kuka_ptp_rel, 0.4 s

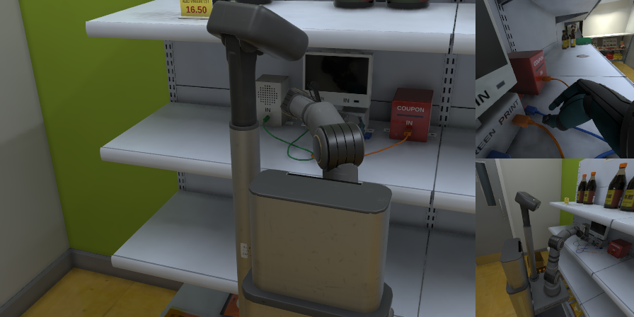R joints -40 3 -7 96 -60 80 158, 501 73 44, 76 -9 -64, -12 -99 0, 5, tips 12 26 105, 13 51 106, 5 37 63. Torso joints 299. Base. Camera -854 -177 593, 83 37 -42, 39 -92 -4

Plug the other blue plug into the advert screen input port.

PTP_REL {A1 0.94, A2 0.64, A3 -0.71, A4 0.07, A5 -0.07, A6 -1.87, A7 -0.23}
GRIP(5.3)
